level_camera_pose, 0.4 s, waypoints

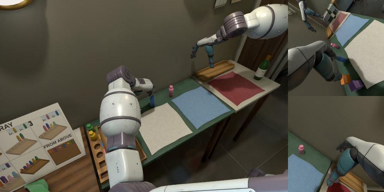R 297 501 770, 0 100 0, -54 0 84, 119, tips 21 -14 152, 30 130 154, 6 130 155. L -64 587 591, -16 94 29, -88 0 -47, 63, tips 22 -16 153, 29 -100 155, 6 -99 154. Base. Camera 718, -7 70 71, 99 10 0
R574625443500600500446500584119t500500500i500500500m500500500 L484647398484594529412500453063t500500500i500500500m500500500 B500500500

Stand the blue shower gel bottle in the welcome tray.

L497648407485594530411501454063
